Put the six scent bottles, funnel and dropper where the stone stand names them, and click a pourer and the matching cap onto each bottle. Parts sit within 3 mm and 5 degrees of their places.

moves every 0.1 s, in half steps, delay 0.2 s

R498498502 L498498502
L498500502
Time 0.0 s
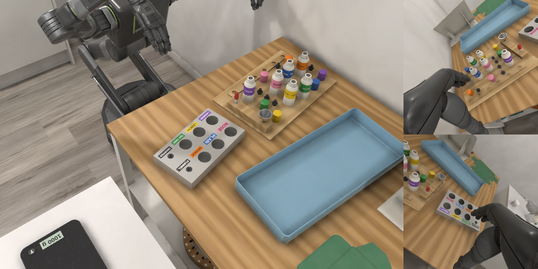C550 R465693511501600500567500426096t515488623i521606624m504606625r487607622l472604602e381685522 L546699585500600500433500574096t515512623i521394624m504394625r487393622l472396602e546689670

R500500500
Re498494500 Le500494502
Re494488502 L500498500e500488506
R498498502e490484501 Le497482508
Re490484501 Le499484510
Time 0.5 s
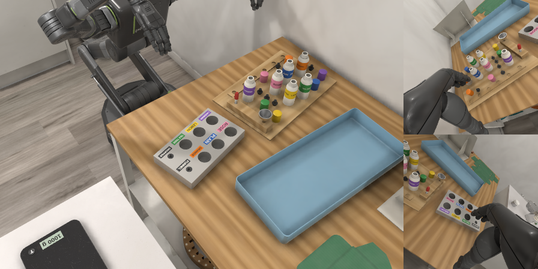C550 R465693511500600500567500426096t515488623i521606624m504606625r487607622l472604602e381684522 L546699585500600500433500574096t515512623i521394624m504394625r487393622l472396602e546689670

Re488482501 L500502500e497480510
Re488478503 Le497478512
R498502502e486474503 Le497474514
Re486472503 Le497472514
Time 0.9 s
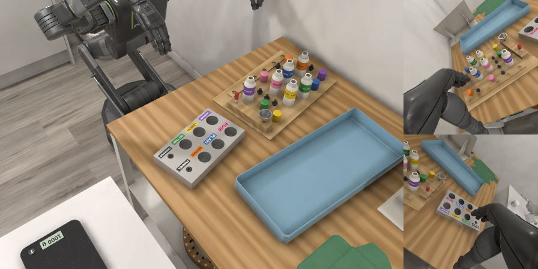C550 R465693511501600500567500426096t515488623i521606624m504606625r487607622l472604602e378681522 L546699585500600500433500574096t515512623i521394624m504394625r487393622l472396602e546685672

Re486468505 Le495468516
Re488470505 Le495470514
Re488470503 Le497472512
Re488468503 Le497470512
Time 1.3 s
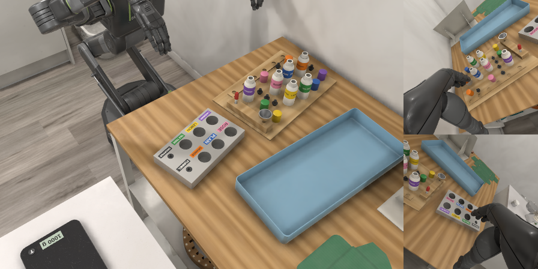C550 R465693511501600500567500426096t515488623i521606624m504606625r487607622l472604602e375675523 L546699585500600500433500574096t515512623i521394624m504394625r487393622l472396602e545679675

Re488464505 Le495464514
Re490464505 L498500504e495464514
Re490466505 Le495466512
Re492468503 Le495468510
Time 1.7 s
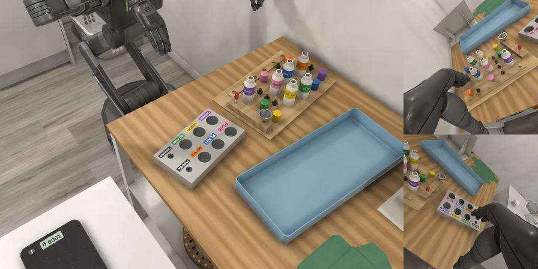C550 R465693511500600500567500426096t515488623i521606624m504606625r487607622l472604602e373669524 L546699584500600500433500574096t515512623i521394624m504394625r487393622l472396602e544673678

Re492468503 Le495468508
Re492466503 L498496500e495468508
Re492466503 L498496502e496468506
R498498502e494468502 Le498470506
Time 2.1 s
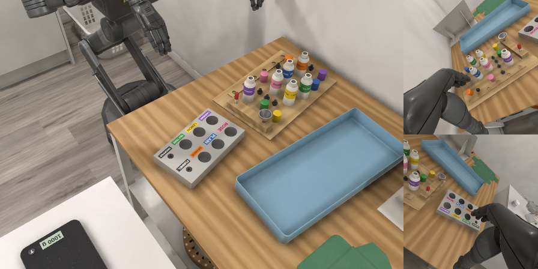C550 R465693511500600500567500426096t515488623i521606624m504606625r487607622l472604602e371662525 L546699585500600500433500574096t515512623i521394624m504394625r487393622l472396602e543667680

Re494468502 Le498466506
Re496464502 Le498464506
R498498502e496468502 L498498502e498468504
R498496502e496474502 Le498474502
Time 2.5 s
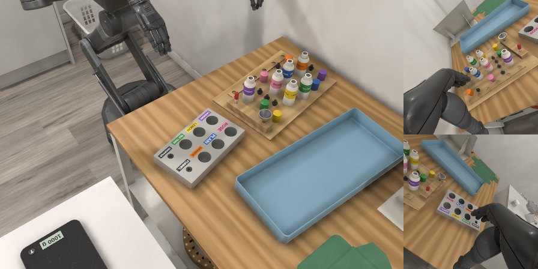C550 R465693511501600500567500426096t515488623i521606624m504606625r487607622l472604602e369656526 L546699585500600500433500574096t515512623i521394624m504394625r487393622l472396602e542660681

Re498480502 Le498480502
Re498484502 Le498484502
Re500488500 L498494502e500488500
L498494502e500490500
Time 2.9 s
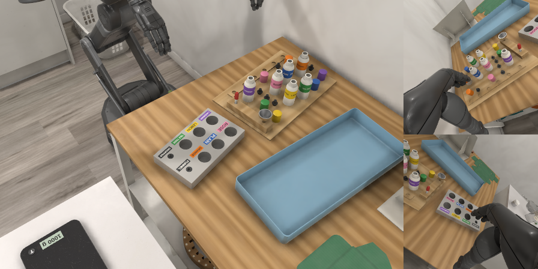C550 R465693511501600501567500426096t515488623i521606624m504606625r487607622l472604602e369651526 L546699585500600500433500574096t515512623i521394624m504394625r487393622l472396602e542655681

hold
hold
hold
hold
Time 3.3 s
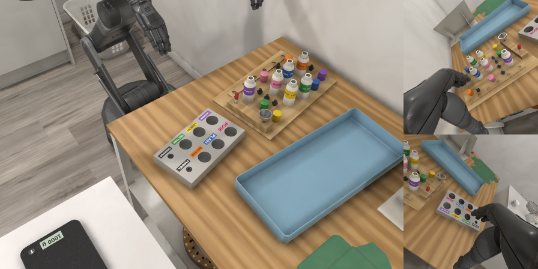C550 R465693511501600500567500426096t515488623i521606624m504606625r487607622l472604602e368649526 L545699585500600500433500574096t515512623i521394624m504394625r487393622l472396602e542653681

hold
B503498495
B510494484
B520488468
B530483454
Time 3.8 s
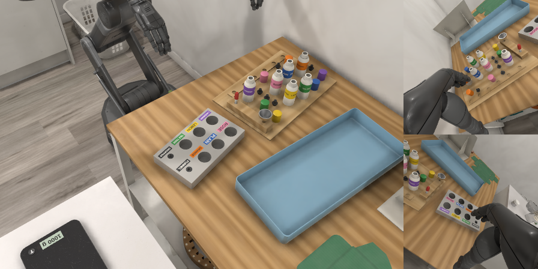C550 R464693511501600500567500426096t515488623i521606624m504606625r487607622l472604602e368649526 L545699584500600500433500574096t515512623i521394624m504394625r487393622l472396602e542653681

B538478441
B544473432
B547470426
B548470423
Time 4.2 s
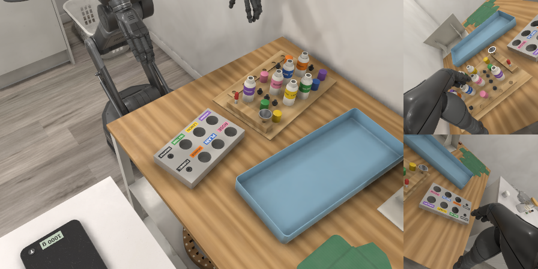C550 R450692495501600500558500418096t515488623i521606624m504606625r487607622l472604602e357649520 L540699558500600500442500582096t515512623i521394624m504394625r487393622l472396602e548653653

B547470423
B545471426
B542474433
B536478443
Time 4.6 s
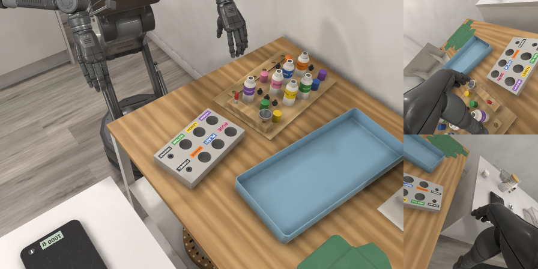C550 R421693467501600501539500408096t515488623i521606624m504606625r487607622l472604602e335649514 L521699510500600500461499592096t515512623i521394624m504394625r487393622l472396602e550653603

B528483456
B518489471
B509495485
hold
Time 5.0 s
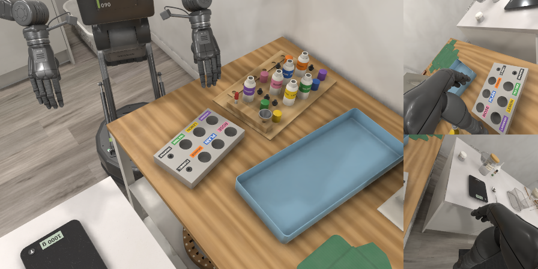C550 R393693452501600500523500403096t515488623i521606624m504606625r487607622l472604602e317649512 L500699476500600501477499597096t515512623i521394624m504394625r487393622l472396602e544653564

hold
hold
hold
hold
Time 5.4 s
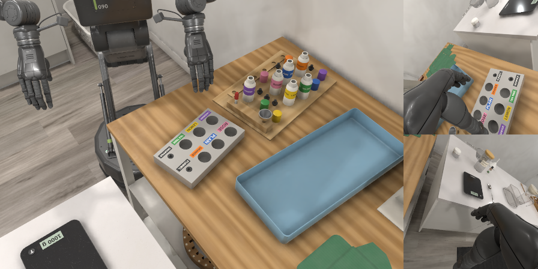C550 R389692451501600500520500402096t515488623i521606624m504606625r487607622l472604602e314649512 L496698473500600500479500598096t515512623i521394624m504394625r487393622l472396602e543653559

hold
hold
hold
hold
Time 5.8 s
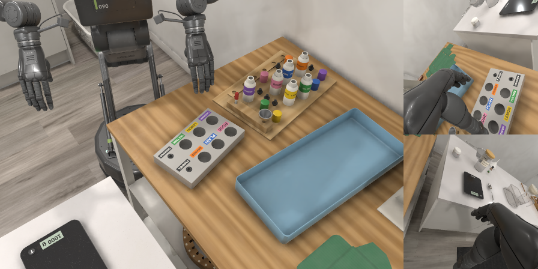C550 R389693450501600500520500402096t515488623i521606624m504606625r487607622l472604602e314649512 L496699472500600500480500598096t515512623i521394624m504394625r487393622l472396602e542653558

R500496502
R500498502
hold
Li501500500m501500500r500516501l500505502
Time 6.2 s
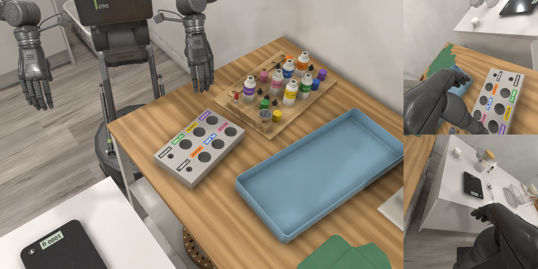C550 R389693451501600500520500402096t515488623i521606624m504606625r487607622l472604602e314649512 L496699473500600500480500598096t515512623i521394624m504394625r487393622l472396602e542653558

Li502500500r500543492l502529507
Li502500500m502500500r502562465l506558491
Lr503549448l507559463
Ll505534455
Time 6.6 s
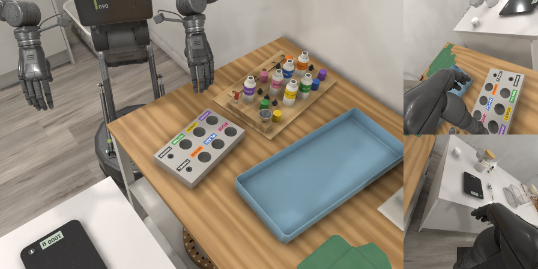C550 R390693451501600500520500402096t515488623i521606624m504606625r487607622l472604602e314649512 L496699473500600500480500598096t515512623i522395624m505394625r487412622l472405606e542653558

Lr501504480l501507468
Lr500500495l500499489
Lt500499500i501505501m500502500r500499495l500499494
L517500511t500493501i501510501m500507500
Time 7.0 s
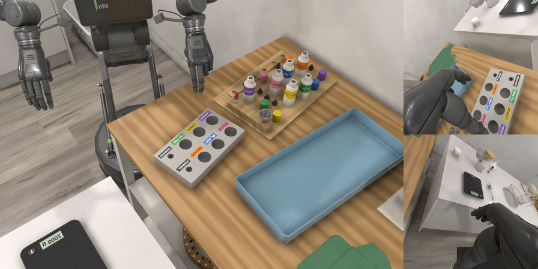C550 R390693451501600500520500402096t515488623i521606624m504606625r487607622l472604602e314649512 L496699473500600500480500598096t515512623i523394624m506394625r490461571l479462565e542653558

L543500521500498500500t500489501i500514501m500512500
R500498502 L574508535500494500500t500486501i500512500m500512500
L593516545500492500500t500487500i500511500m500512500
L603524549500488500500t500488500i500504500m500512500
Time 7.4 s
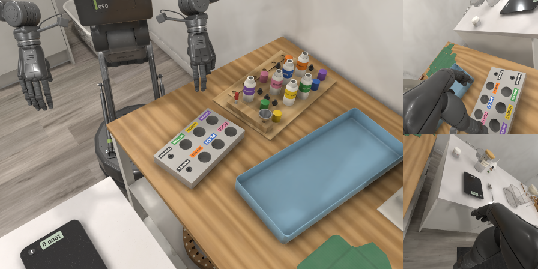C550 R389693451501600500520500402096t515488623i521606624m504606625r487607622l472604602e314649512 L500699474500600500479500598088t515506624i524405626m506401625r490460566l478461559e544654561

L607524550500484500500t500493500i500505500m500505500e531532580
L605526549500480500500t500495500i500504500m500505500e523526576
L605528549500476500500t500490500i500505500m500504500
L605528549500474500500t500499500i500501500m500501500
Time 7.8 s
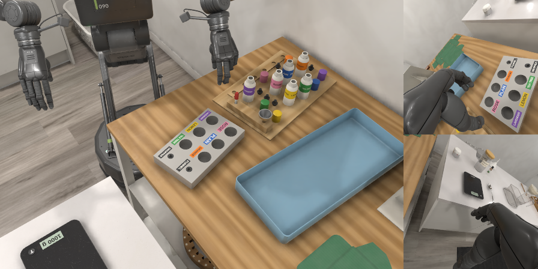C550 R390693451501600500520500402096t515488623i521606624m504606625r487607622l472604602e314649512 L519703483500600500472500596061t515491624i524414626m506415625r490460566l478461559e551660575

L605526549500472498500t500501500m500501500
L605528549500470498500
L605528549500470498500
L603528547500470500500
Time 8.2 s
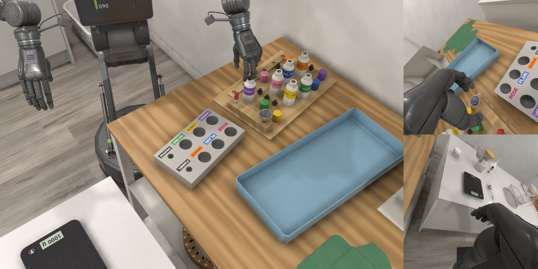C550 R390693451501600500520500402096t515488623i521606624m504606625r487607622l472604602e314649512 L539709492499600500456500590055t515487624i524418626m506417625r490460566l478461559e554666589

L603528547500470500500
L603528547500470500500
L605530549500472498500
L603530549500474498500
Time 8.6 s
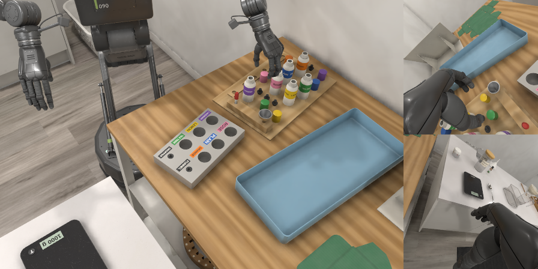C550 R390693451501600500520500402096t515488623i521606624m504606625r487607622l472604602e314649512 L560715501499600500439500579056t515489624i524417625m506417625r490460566l478461559e554671599

L603530549500476498500
L603530547500478500500
L603530547500482500500
L601532545500486500500
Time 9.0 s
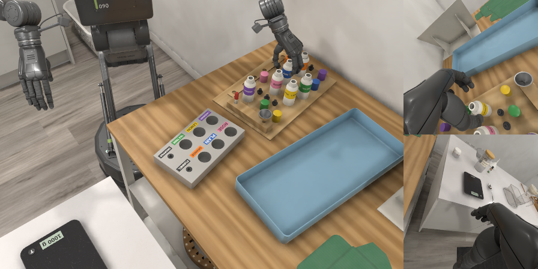C550 R390693451501600500520500402096t515488623i521606624m504606625r487607622l472604602e314649512 L580721510500600500426500567056t515489624i524417625m506417625r490460566l478461559e554673606

L595532543500490498500
L574532535
L546530523
L517522509
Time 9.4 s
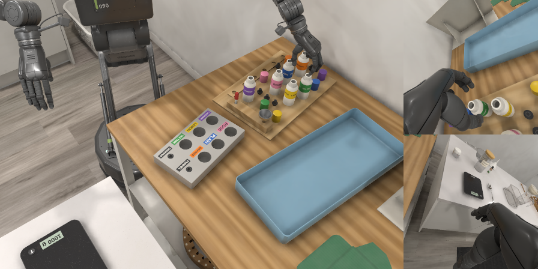C550 R390693451501600500520500402096t515488623i521606624m504606625r487607622l472604602e314649512 L600728519499600500420499559056t515489624i524417625m506417625r490460566l478461559e554674608

hold
L498500500
hold
hold
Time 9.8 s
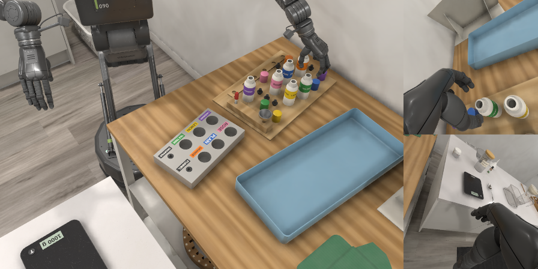C550 R390693451501600500520500402096t515488623i521606624m504606625r487607622l472604602e314649512 L607733522500600500419500559056t515489624i524417625m506417625r490460566l478461559e554674608

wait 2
L496494500
hold
L496494500
hold
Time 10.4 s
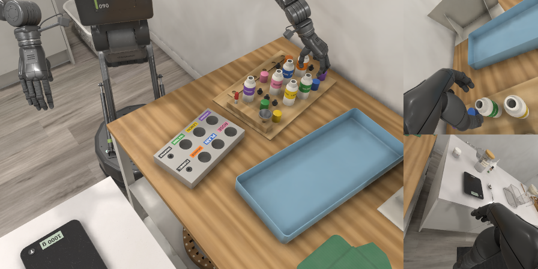C550 R390693451501600500520500402096t515488623i521606624m504606625r487607622l472604602e314649512 L606733522500600500419500559056t515489624i524417625m506417625r490460566l478461559e554674608

hold
L498516504500498500500
L499536508
L499556508
L500562504
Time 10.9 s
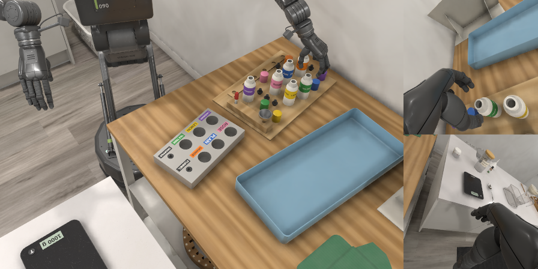C550 R390693451501600500520500402096t515488623i521606624m504606625r487607622l472604602e314649512 L606734522500600500419500558056t515489624i524417625m506417625r490460566l478461559e554674608

L498558500
L498544500t500497500i500503500m500503500
L498526500t500492500i500508500m500508500
L498514500t500488500i500512500m500512500
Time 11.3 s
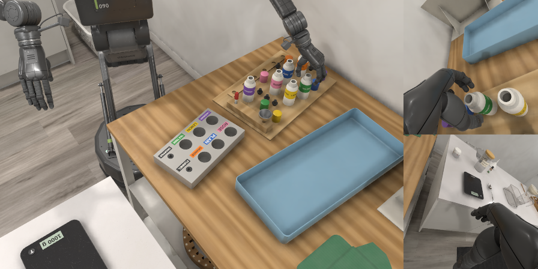C550 R390693451501600500520500402096t515488623i521606624m504606625r487607622l472604602e314649512 L607746523500600500419500558056t515489624i524417625m506417625r490460566l478461559e554675606

L498506502t500489500i500511500m500511500
Lt500497500i500502500m500501500
Lt501491498i499502499m500502498r500500498l501500498
Lt501484496i499505498m500505497r500500497
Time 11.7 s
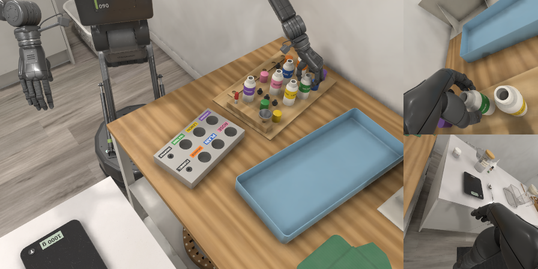C550 R390693451501600500520500402096t515488623i521606624m504606625r487607622l472604602e314649512 L607749523500600500419500558039t515481625i524427626m506427626r490460566l478461559e554675605

Li499507498m500507497r500500497l501500497
L498494500t501484497i499510498m500509498r500500497
L498470500r500500497l500500498
L496438498r500500497l500500498
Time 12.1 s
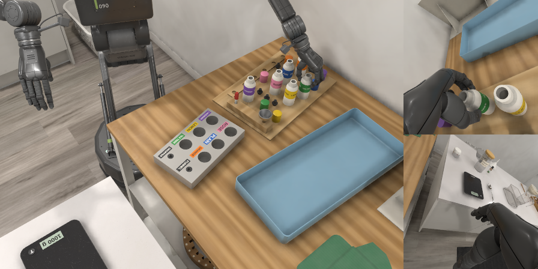C550 R390693451501600500520500402096t515488623i521606624m504606625r487607622l472604602e314649512 L606749523500600500419500558038t515479624i524426625m506426624r490460563l479460557e554675605

L492402495r500500497l500500498
L484384493
L473376488i499508499r500499497l500499498
L459382479
